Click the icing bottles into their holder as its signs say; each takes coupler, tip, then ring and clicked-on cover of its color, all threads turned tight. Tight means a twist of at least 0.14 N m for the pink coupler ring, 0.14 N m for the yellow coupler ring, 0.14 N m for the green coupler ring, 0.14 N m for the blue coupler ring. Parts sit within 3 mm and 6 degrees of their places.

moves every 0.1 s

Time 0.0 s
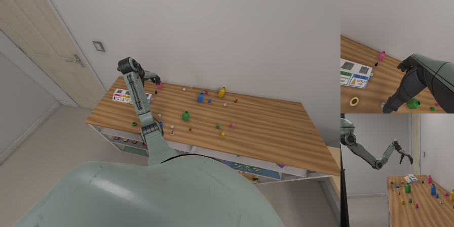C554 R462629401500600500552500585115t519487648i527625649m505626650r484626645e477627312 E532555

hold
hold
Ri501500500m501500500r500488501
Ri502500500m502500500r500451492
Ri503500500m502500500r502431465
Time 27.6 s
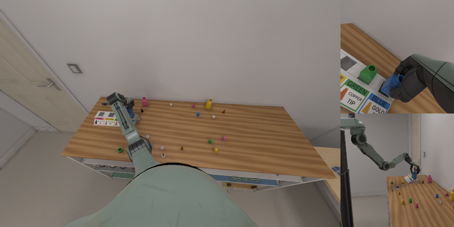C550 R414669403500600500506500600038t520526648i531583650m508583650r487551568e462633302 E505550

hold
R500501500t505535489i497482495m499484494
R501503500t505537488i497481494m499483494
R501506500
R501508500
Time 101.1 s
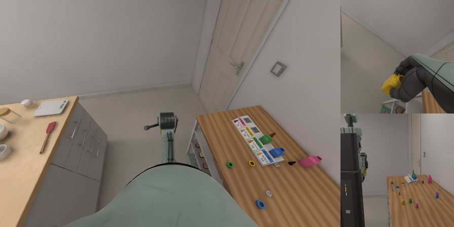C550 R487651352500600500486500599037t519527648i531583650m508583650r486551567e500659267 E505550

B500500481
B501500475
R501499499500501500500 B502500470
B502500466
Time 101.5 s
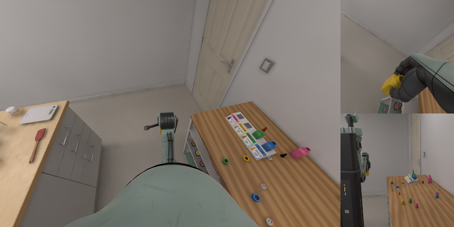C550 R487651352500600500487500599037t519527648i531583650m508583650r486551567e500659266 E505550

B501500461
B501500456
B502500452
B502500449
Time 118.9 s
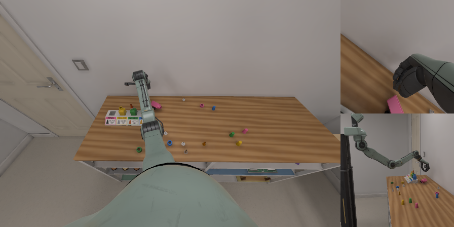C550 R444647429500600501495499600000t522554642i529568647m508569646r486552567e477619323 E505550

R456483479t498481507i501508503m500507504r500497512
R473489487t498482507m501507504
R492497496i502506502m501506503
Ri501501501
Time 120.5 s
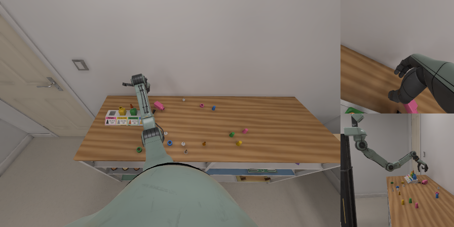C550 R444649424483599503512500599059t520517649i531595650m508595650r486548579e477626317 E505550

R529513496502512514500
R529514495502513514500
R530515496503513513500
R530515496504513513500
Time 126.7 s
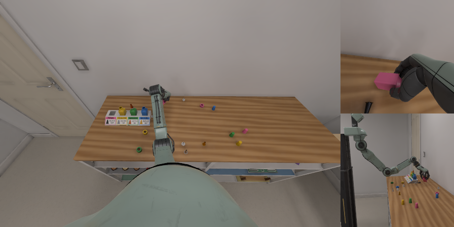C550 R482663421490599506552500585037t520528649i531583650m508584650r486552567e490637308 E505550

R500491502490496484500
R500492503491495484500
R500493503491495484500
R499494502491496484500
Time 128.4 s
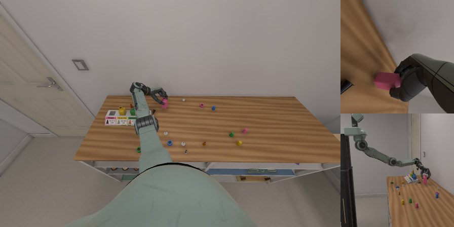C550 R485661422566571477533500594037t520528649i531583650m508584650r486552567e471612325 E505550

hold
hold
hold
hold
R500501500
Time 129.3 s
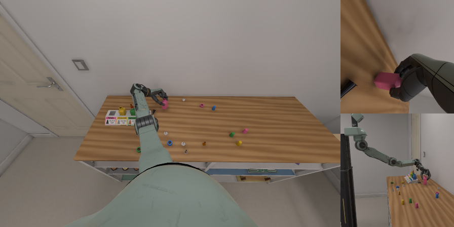C550 R485664421567571476533500594037t520528649i531583650m508584650r486552567e471611325 E505550

R499507500
R500505500
R500504500
hold
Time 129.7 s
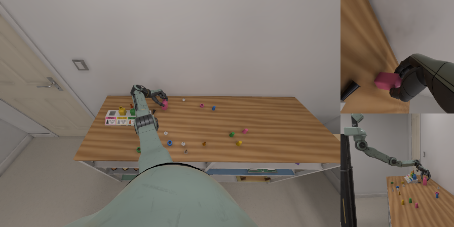C550 R485666422567571477533500594037t520528649i531583650m508584649r486552567e470610326 E505550

hold
R500502500t502521495i499489498m499489497
Rt500507499i500496499m500496499
Rt500499500i500501500m501500500
R501501500m500501500
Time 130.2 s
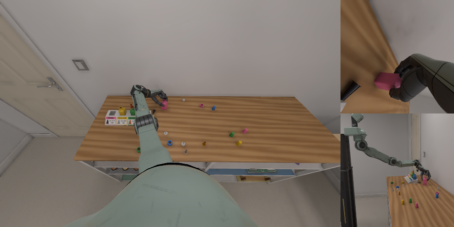C550 R485666422567571477533500594040t520525649i531584650m508584650r486552567e470610326 E505550

R501498500t500501500i500501500m500501500
R501494500t500501500i500501500m500501500
R500488500t500499500i500503500m500503500
R500481500t500495500i500507500m500507500r500498504
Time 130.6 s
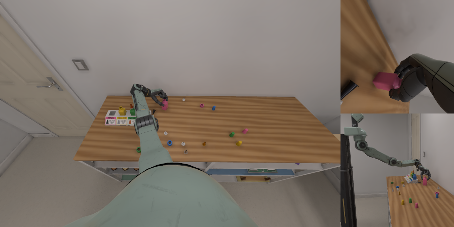C550 R485664421566571476533500594043t520524649i531586650m508587650r486552567e470611325 E505550

R500478499t500495499m500506500r500498506
R500477499t500497500i500503500m500503500r500499506
R500478500r500499507
R500480500t500501500r500499506
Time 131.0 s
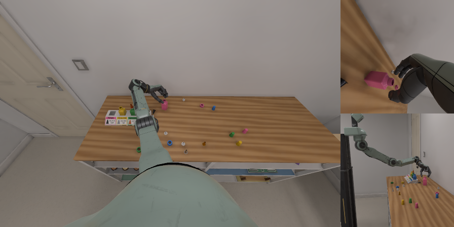C550 R485655421566571477533500594053t520520649i531592650m508592650r486550573e471612325 E505550

R500486500500501499500r500499505
R500491500
Rr500499501
hold
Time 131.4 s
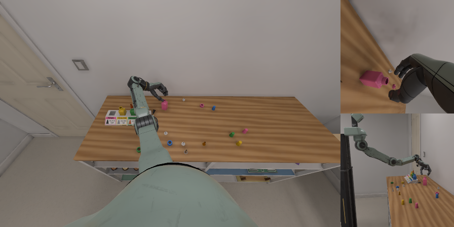C550 R485649421567571476534500594052t520521649i531592650m508592650r487549580e470611325 E505550

hold
R501499500500500502500t500496500i500503500m500503500
R501499500501500504500t500493500i500507500m500507500
R502500499503500507500t500490500i500510500m500509500
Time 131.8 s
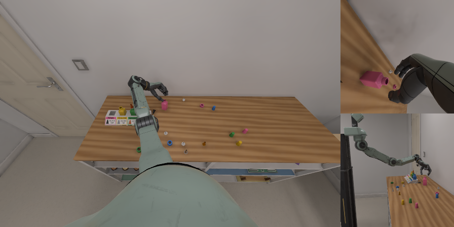C550 R485649422565573477534500594059t520517649i531595650m509596650r487548579e471612325 E505550

R502500499504500510500t500491500i500508500m500508500
R503499500505500514500
R503500499506501517500
R504500499506501517500
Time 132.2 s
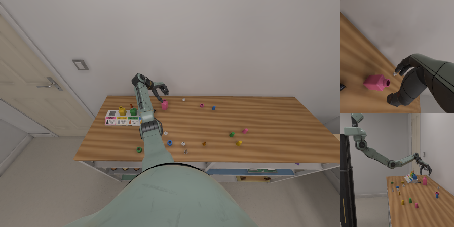C550 R485650422551584482534500594075t519509649i531603650m509603650r487548579e477619322 E505550

R504501499507500517500
R504502499507500518500
R504502499506501518500
R504502499506501517500
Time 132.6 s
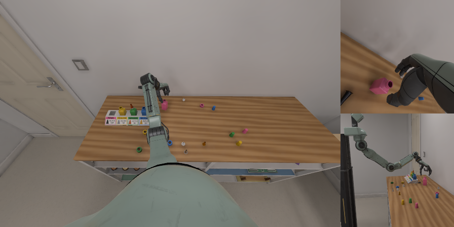C550 R486651422523597492535500594075t519509649i531603650m509603650r487548579e484626319 E505550

R503503499506500516500
R502503499505500514500
R502502500504501510500
R502502500502501506500
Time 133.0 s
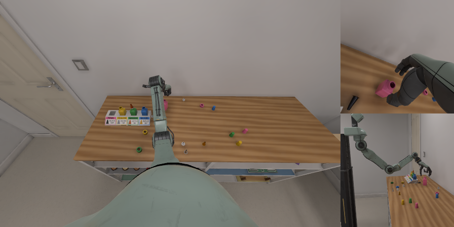C550 R486652422503600499535500594075t519509649i531603650m509603650r487548579e490631315 E505550

R501502500501500503500
R500501500
hold
hold
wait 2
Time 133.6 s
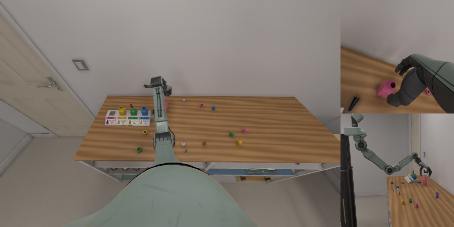C550 R486653422500600500535500594075t519509649i531603650m509603650r487548579e491632315 E505550

R500503500t500505500i500497500m500496500
R500508500500499500500t500509500i500494500m500493500
R501515500500498500500t500511500i500491500m500490500
R501521500500498500500t500511500i500490500m500490500
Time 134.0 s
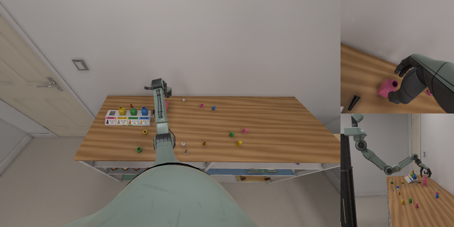C550 R486658422500600500533500594057t520519649i531595650m509594650r487548579e492633314 E505550

R501523500500498500500t500510500i500489500m500490500
R501522499t500509500i500489500m500490500
R500517499t500504500i500489500m500489500
R500511500t500498500i500496500m500496500
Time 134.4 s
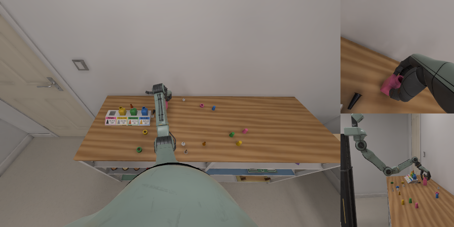C550 R487665422500600500532500595040t519524649i531584651m509584650r487548579e492635311 E505550

Rt501509498i499496498m499497498r500500499
Rt502522495i498493498m499494497r500500496
Rt503530492i498489497m499490496
Rt502527493i499488497r500500496
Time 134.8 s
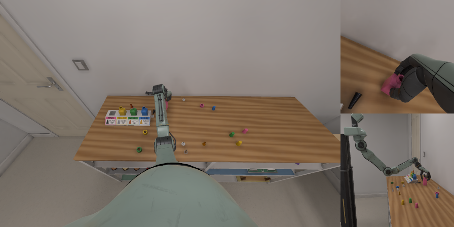C550 R487666422500600500532500595037t520527648i530584650m508584649r487548576e492636311 E505550

Rt502527493i499486497m500487496r500500497
Rr500500497
Rr500501497
hold
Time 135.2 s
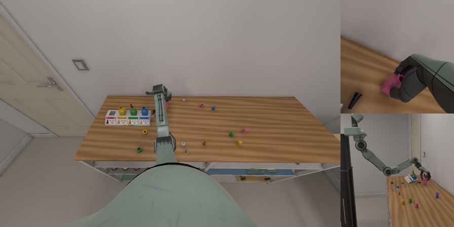C550 R487666422500600500532500595037t519527648i531583650m508583649r487549572e492636311 E505550

Rr500501497
hold
Rr500501497
R498495500500499500500
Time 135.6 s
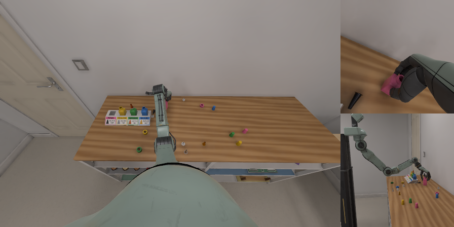C550 R487666422500600500532500595037t519527648i531583650m508583649r487550568e492636311 E505550

R494488499
R489480498m499488496r500502499
R484476497500499500500
R478474496500498500500
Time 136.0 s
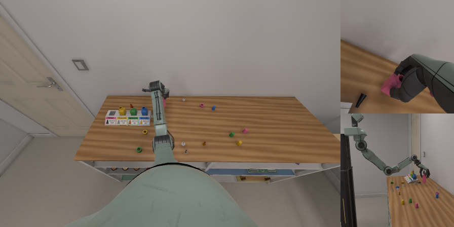C550 R481658420500600500530500595037t519527648i531583650m508583649r486552567e490634312 E505550

R473473494500497500500
R467472493500497500500
R463471492500497500500
R459471491499496500500
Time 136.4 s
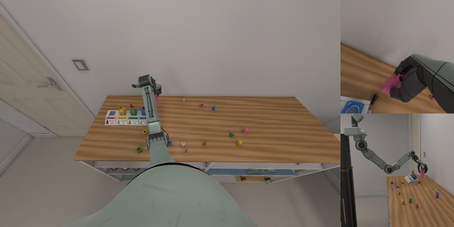C550 R466646417500600500526500597037t519527648i531583650m508583649r487552567e483631313 E505550

R457472491499496500500
R457472492500496500500
R458474491500496500500
R457476491500496501500
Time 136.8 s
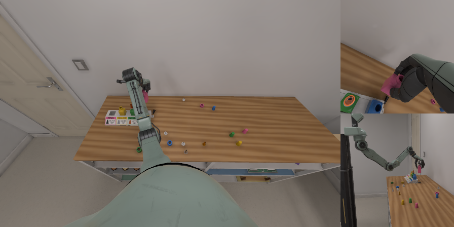C550 R447634413500600500520500598037t519527648i531583650m508583649r487552567e473625316 E505550

R457478491500496501500
R458482491499496500500
R458486491500496500500
R457491491500496500500
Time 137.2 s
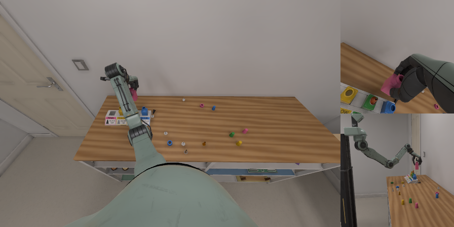C550 R428627408500600500514500599037t519527648i531583650m508583649r487552567e463619316 E505550

R457496491500496501500
R457501491500496501500
R458505491500496500500
R458508491500496500500
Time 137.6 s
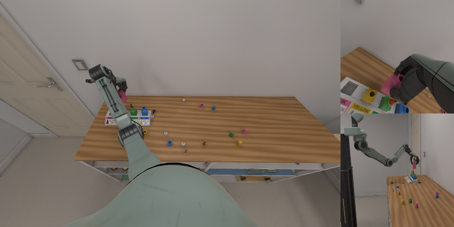C550 R409628404501600500508500600037t519527648i531583650m508583649r487552567e454615314 E505550

R458510491500497501500
R459515491500497501500
R461518492501496501500
R466521493501497501500
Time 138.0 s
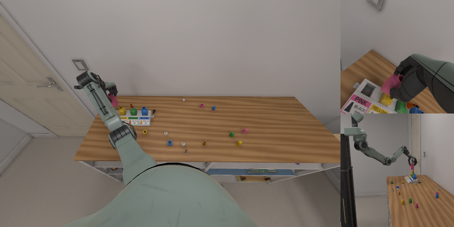C550 R391636400500600500502500600037t519527648i531583650m508583649r487552567e446613310 E505550

R471525494500497500500
R478527495
R483528496501498501500
R489526498
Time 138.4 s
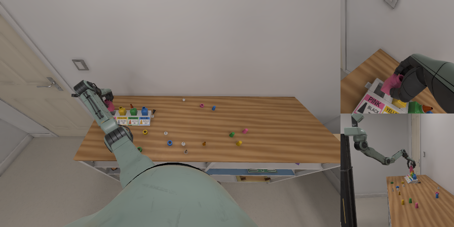C550 R382646398500600500500500600037t519527648i531583650m508583649r487552567e443612307 E505550

R494523498
R497515499
R499508500
R501502500
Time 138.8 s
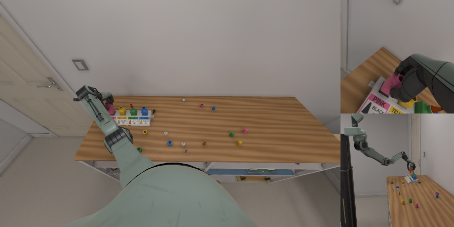C550 R380654398500600500499500600037t519527648i531584650m508584650r487552567e442614306 E505550

hold
hold
R500499500
hold
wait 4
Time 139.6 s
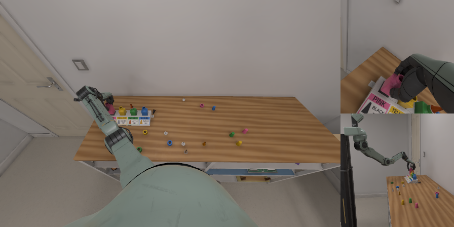C550 R380654398500600500499500600038t519527648i531584650m508584650r487552567e443614306 E505550

R501498500
hold
hold
hold
R500501499t504535489i498482495m500484494
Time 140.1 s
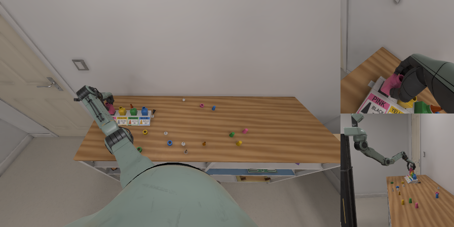C550 R380654398500600500499500600038t519527648i531584650m508584650r487552567e443614306 E505550

R500504498t504537488i498481494m499483494
R500506499m499483494
R500507500
R501510500500502500500
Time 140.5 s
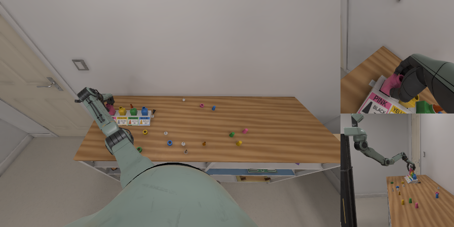C550 R380656398500600500499500600037t519527648i531583650m508584650r487552567e443615306 E505550

R501512499499504500500
R500512499500507500500
R500512500500510500500
R500511500500509500500
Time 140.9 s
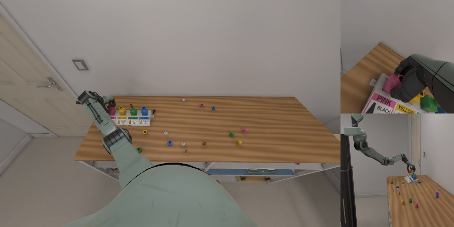C550 R380663398500600500511500599037t517527648i531583650m508584650r487552567e441613305 E505550

R501510500500507499500
R502511499
R502511499500502500500t509537488
R502512499
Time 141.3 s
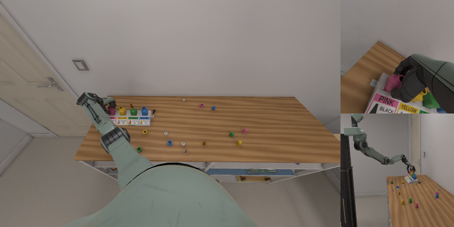C550 R380665398500600501516499599037t516527648i531582649m509585650r487552567e440611306 E505550

R502516500499502500500
R502519500
R502523499499502499500t507537488m499482494
R502526499
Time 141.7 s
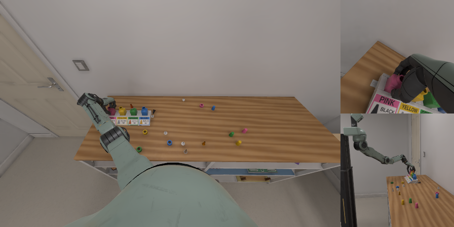C550 R379666399499600501517499599037t514527648i531581649m509584649r487552567e439610307 E505550

R502529499
hold
hold
R503527499
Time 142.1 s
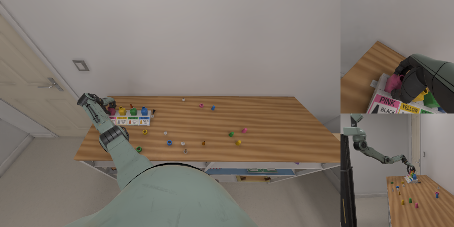C550 R378666400499600501518499598037t514526648i531581649m509584648r487552567e438609308 E505550

R503524499
R503519499498498499500
R503513499498496499500
R503507499499496499500
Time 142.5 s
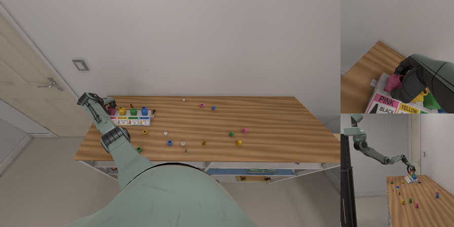C550 R379665399499600500514500599037t516526648i531581649m509583649r487552567e440611307 E505550

R502502499500497499500
R502499499500497499500
R502498499
hold
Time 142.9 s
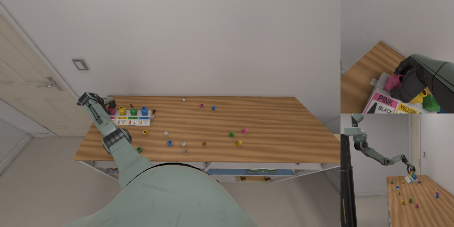C550 R380665398500600500510500599037t518526648i531582649m509584649r487552567e441613305 E505550

hold
Rt502519496i499491498m499491497
R501497500t500499500i500499500m500499500
Ri500501500m500501500
R501496499
R501495499t500501500i500501500m500501500
